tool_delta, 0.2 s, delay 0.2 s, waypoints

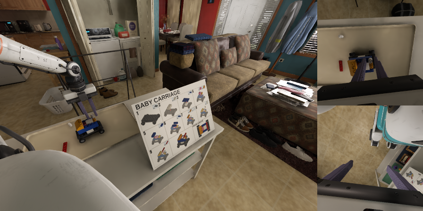R 250 244 -51, 0 100 0, -82 0 57, 128. L -369 429 464, 0 100 0, 77 0 64, 29. Base. Head 35 38. Camera 529, 0 62 79, 100 0 0

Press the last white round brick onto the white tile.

R500500500 L501499490499500500500 B499500500 E498501
